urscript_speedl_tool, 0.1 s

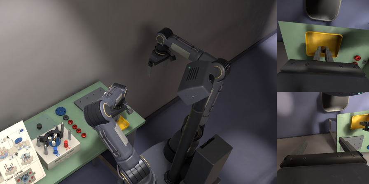R 254 1223 1399, 0 100 0, -74 0 -67, 110. L 54 1428 1196, 0 100 -1, -71 0 -70, 14. Base. Camera 1479, 9 71 70, 99 -12 0

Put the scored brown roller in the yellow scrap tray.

speedl(in_tool([0.000, 0.000, 0.000, 0.00, 0.00, 0.00]), a=5) # right
rq_move(0) # right
speedl(in_tool([0.000, 0.001, 0.074, 0.00, 0.00, 0.00]), a=5) # left
rq_move(255) # left
set_base([0.000, 0.000, 0.00])
